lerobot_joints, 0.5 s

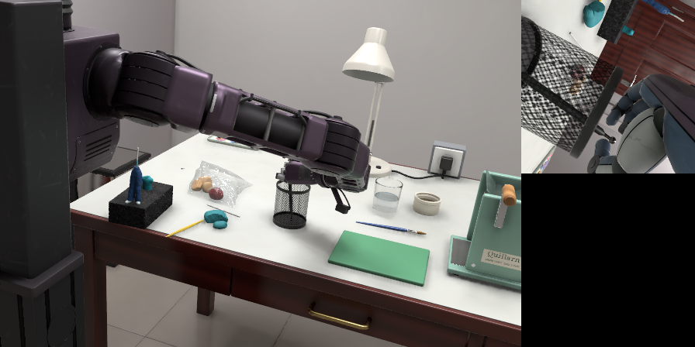R joints 62 59 -90 63 -2 58 -13, 562 -265 111, 84 44 -32, -46 89 0, 9, tips 14 23 90, 15 53 91, 5 36 61, -9 34 54, -18 33 49. Torso joints 643. Camera -646 -590 585, 89 30 -36, 35 -93 8
{"j1.pos": 61.6, "j2.pos": 59.2, "j3.pos": -90.1, "j4.pos": 62.9, "j5.pos": -2.2, "j6.pos": 58.3, "j7.pos": -13.1, "grip.pos": 12, "thumb_x.pos": 14.0, "thumb_y.pos": 22.6, "thumb_z.pos": 90.0, "index_x.pos": 14.9, "index_y.pos": 52.8, "index_z.pos": 90.8, "middle_x.pos": 5.4, "middle_y.pos": 36.3, "middle_z.pos": 61.5, "ring_x.pos": -8.6, "ring_y.pos": 33.6, "ring_z.pos": 54.4, "little_x.pos": -17.8, "little_y.pos": 32.8, "little_z.pos": 49.1, "t1.pos": 643.4}

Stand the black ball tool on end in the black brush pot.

{"j1.pos": 78.9, "j2.pos": 71.4, "j3.pos": -96.9, "j4.pos": 78.1, "j5.pos": -18.2, "j6.pos": 57.4, "j7.pos": 13.9, "grip.pos": 51, "thumb_x.pos": 12.7, "thumb_y.pos": 2.2, "thumb_z.pos": 98.9, "index_x.pos": 12.6, "index_y.pos": 76.3, "index_z.pos": 99.5, "middle_x.pos": 5.4, "middle_y.pos": 36.3, "middle_z.pos": 62.4, "ring_x.pos": -8.7, "ring_y.pos": 33.7, "ring_z.pos": 54.5, "little_x.pos": -17.8, "little_y.pos": 32.8, "little_z.pos": 50.1, "t1.pos": 643.3}
